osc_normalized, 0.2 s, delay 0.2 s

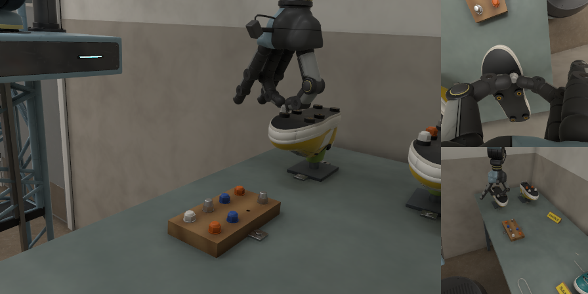R 540 299 954, 0 1 -100, -92 39 0, 8, tips 0 -18 158, 30 107 171, 0 13 159, -30 102 174. Camera 819 -350 1083, -52 80 -30, 83 55 6

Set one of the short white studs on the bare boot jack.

[0.000, 0.000, 0.000, 0.000, -0.003, -0.605, 1.00, 0.000, 0.000, 0.000, 0.000, 0.000, 0.000, 0.000, 0.000, 0.000, 0.000, 0.000, 0.000]
